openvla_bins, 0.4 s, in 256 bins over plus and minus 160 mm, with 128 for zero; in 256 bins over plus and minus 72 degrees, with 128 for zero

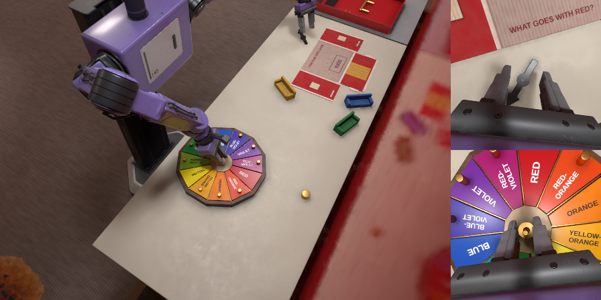R -12 34 1142, 43 58 69, -26 81 -53, 25. L 400 -598 1537, 23 79 57, -83 47 -30, 48. Base. Camera 1029, 0 -54 -84

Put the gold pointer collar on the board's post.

128 128 128 128 128 128 111 125 137 145 128 128 128 131 128 128 128
